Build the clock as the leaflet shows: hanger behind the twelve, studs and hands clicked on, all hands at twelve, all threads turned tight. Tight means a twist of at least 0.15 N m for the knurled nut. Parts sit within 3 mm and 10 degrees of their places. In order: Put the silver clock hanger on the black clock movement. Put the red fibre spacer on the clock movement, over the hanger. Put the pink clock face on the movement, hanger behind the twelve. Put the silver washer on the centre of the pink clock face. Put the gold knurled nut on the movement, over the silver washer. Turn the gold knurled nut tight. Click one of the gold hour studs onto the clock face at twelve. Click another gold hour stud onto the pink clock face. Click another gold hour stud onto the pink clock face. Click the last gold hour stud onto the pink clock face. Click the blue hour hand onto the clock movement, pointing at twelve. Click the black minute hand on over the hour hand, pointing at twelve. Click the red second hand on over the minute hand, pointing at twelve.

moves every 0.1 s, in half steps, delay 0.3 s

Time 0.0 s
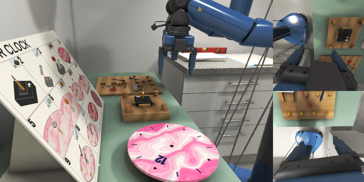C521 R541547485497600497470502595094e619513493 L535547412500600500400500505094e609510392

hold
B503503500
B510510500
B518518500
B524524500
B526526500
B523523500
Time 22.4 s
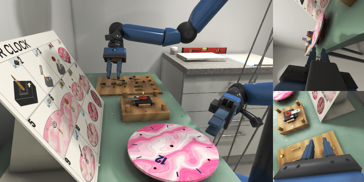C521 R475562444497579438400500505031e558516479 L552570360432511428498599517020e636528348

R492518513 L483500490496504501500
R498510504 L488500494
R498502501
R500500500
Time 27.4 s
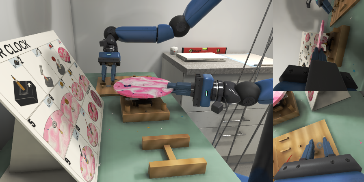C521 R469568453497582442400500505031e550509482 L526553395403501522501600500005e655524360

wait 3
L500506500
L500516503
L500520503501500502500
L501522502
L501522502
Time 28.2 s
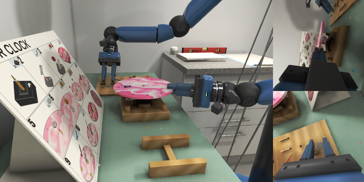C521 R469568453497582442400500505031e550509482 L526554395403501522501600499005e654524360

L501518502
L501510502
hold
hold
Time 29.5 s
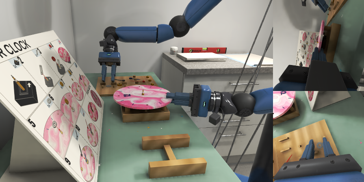C521 R469568453497582443400500505031e550509482 L526563396402500521500600500005e651526360

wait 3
L500502500499500498510
hold
hold
L500500500
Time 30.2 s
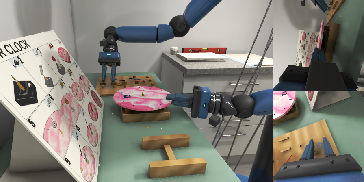C521 R469568453497582442400500505031e550509482 L526563396402500521499600500005e650526360

hold
hold
hold
hold
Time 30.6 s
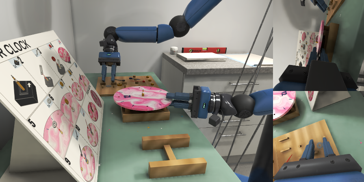C521 R469568453497582442400500505031e550509482 L526564396402500521500600500015e650526360

R500510500 L513500498
R500522500 L525500494
R500522500 L530498493
R500516500500500500490 L529498492501500502540
R500510500 L530496483500496500540
L529492472500492500540
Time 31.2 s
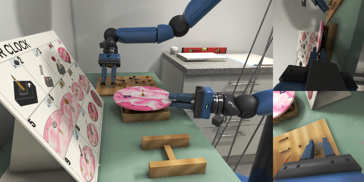C521 R469571453497582442400500505031e549509482 L529564395402501521500600499015e652525359

L525488450500482500536
L520488429500470500500
L516490422500464500500
L513492422500462500500
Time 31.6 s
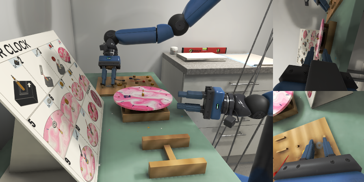C521 R469572453498581442400500505031e548508483 L535563392402500519500600499031e658522357

L510494421500462500500
L510494421500464500500
L511496426500468500500
L508496433500472500500
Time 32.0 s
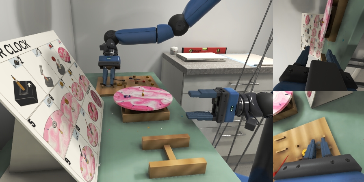C521 R469572453497582442400500505021e549508483 L539560377400500497500600500060e662519354

L505498449501482502500
L504500468
L504502485500498500500
hold
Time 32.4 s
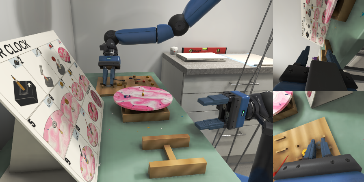C521 R469572453497582442400500505021e549508483 L542559361404500472500600500060e665518358

hold
L497500500
R502504499502500499510
hold
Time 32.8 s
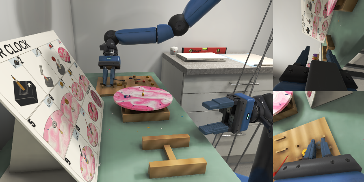C521 R469572453497582442400500505021e549508483 L544559355406500467500600500060e666518364

hold
hold
hold
R502504499
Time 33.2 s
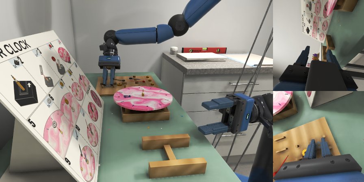C521 R469572453497582443400500505021e549508482 L543559355406500467500600500060e666518364

R502502499
R502492499
R502482499
R499476498
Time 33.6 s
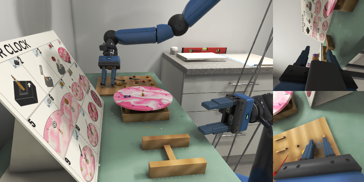C521 R469572453498582443400500505031e548508482 L543559355406500467500600500060e666518364

R500476500
R500484500
hold
hold
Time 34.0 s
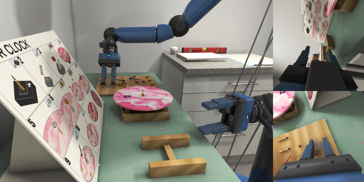C521 R469569453498582443400500505031e549509482 L543559355406500467500600500060e666518364

hold
hold
R500494500496500501500
R501488502491500501500
R500492500481500501500
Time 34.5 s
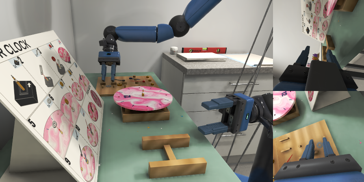C521 R469568453498582443400500505031e550509482 L543559355406500467500600500060e666518364

R500498497474500501500
R499504498480500502500
R500508500490500500500
R500506500497500500500
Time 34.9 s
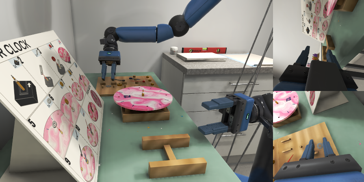C521 R469566452497576435400500505031e550509484 L543559355406500467500600500060e666518364

hold
R502500499
hold
hold
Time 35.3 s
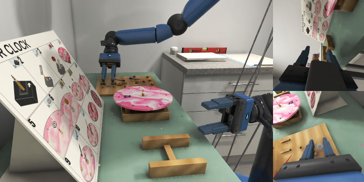C521 R469567452497571429400500505031e548508486 L543559355406500467500600500060e666518364

hold
R500510500
R502520499
R502522499
R500518500
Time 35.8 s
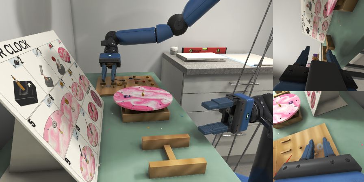C521 R469567452497571429400500505031e548508486 L543559355406500467500600500060e666518364

hold
R500502500
hold
R500500500500500500490
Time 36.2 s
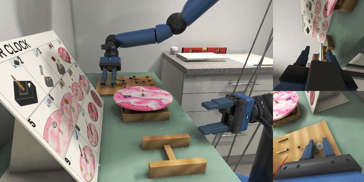C521 R469572452497571429400500505031e547506486 L543559355406500467500600500060e666518364

hold
hold
hold
hold
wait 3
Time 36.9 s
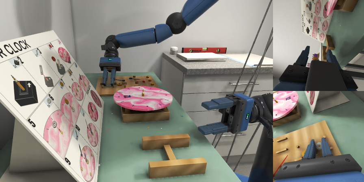C521 R469572452497571429400500505023e547506486 L543559355406500467500600500060e666518364

hold
hold
R500502500500500500510
hold
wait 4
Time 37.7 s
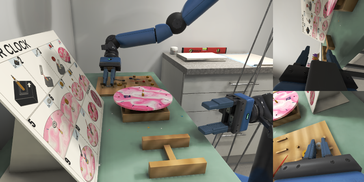C521 R469572452497571429400500505023e547506486 L543559355406500467500600500060e666518364

R500494500
R499484498
R499476498
R502474499
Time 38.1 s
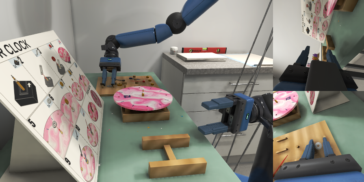C521 R469572452497571429400500505031e547506486 L543559355406500467500600500060e666518364

R503482500
R501492502
hold
hold
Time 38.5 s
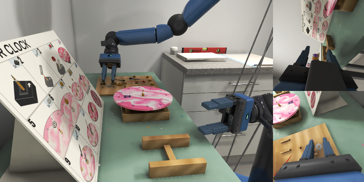C521 R469567452497571429400500505031e549508486 L543559355406500467500600500060e666518364

hold
hold
R502510499
R504522499
R504524499
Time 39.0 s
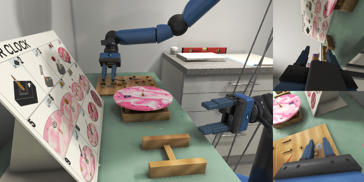C521 R469567452497571429400500505031e549508486 L543559355406500467500600500060e666518364

R503520500
R500512500
hold
hold
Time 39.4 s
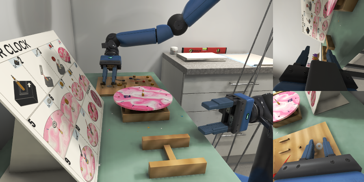C521 R470571452497571429400500505031e548508486 L543559355406500467500600500060e666518364

R500500500500500500490
hold
hold
hold
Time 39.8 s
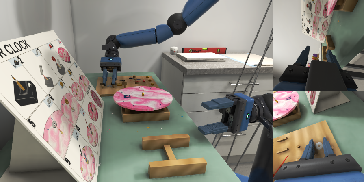C521 R470572452497571429400500505031e548507486 L543559355406500467500600500060e666518364

hold
hold
R502502499500500500510
hold
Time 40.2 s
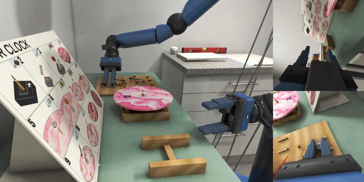C521 R470572452497571429400500505021e548507486 L543559355406500467500600500060e666518364

hold
hold
hold
hold
R499494498
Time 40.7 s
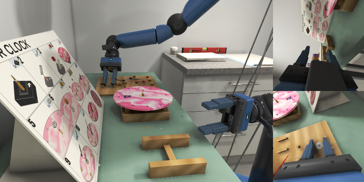C521 R470572452497571429400500505031e548507486 L543559355406500467500600500060e666518364

R499484498
R500476500
R501476502
R501482502
R500490500
hold
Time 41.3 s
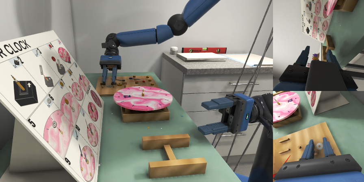C521 R470569452497571429400500505031e549508486 L543559355406500467500600500060e666518364

hold
hold
hold
R500512500
R499524498
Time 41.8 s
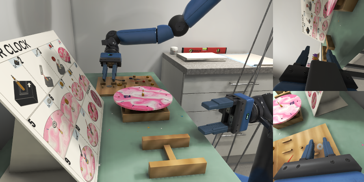C521 R470567452497571429400500505031e550509486 L543559355406500467500600500060e666518364

R499524498
R500520500
hold
R500502500
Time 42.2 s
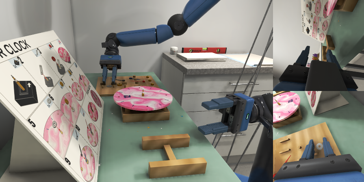C521 R470570452497570429400500505031e549508486 L543559355406500467500600500060e666518364

R502502499
R502502499501500502490
hold
hold
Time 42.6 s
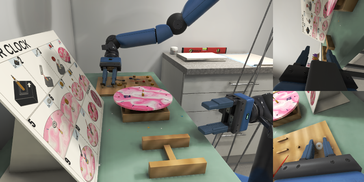C521 R470572452497570429400500505031e547507486 L543559355406500467500600500060e666518364

hold
hold
hold
hold
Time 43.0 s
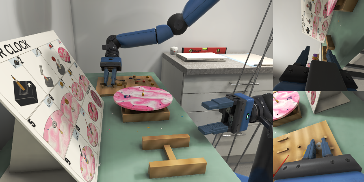C521 R470572452497571429400500505021e548507486 L543559355406500467500600500060e666518364

hold
R500502500500500500510
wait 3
R502496499
R502486499
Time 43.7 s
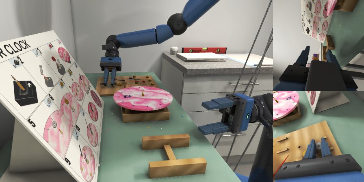C521 R470572452496571429400500505027e548507486 L543559355406500467500600500060e666518364

R500476500
R500474500
R500480500
hold
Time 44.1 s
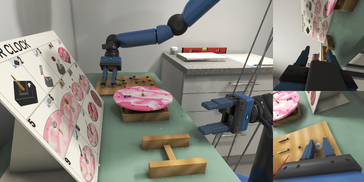C521 R470571452497571429400500505031e549508486 L543559355406500467500600500060e666518364

hold
hold
hold
R500498500
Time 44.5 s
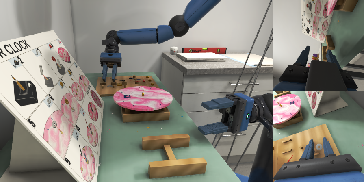C521 R470567452496571429400500505031e550509486 L543559355406500467500600500060e666518364

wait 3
R502494499504496499500
R503492498510490500500
R504496499518480502500
R507504503523472501500
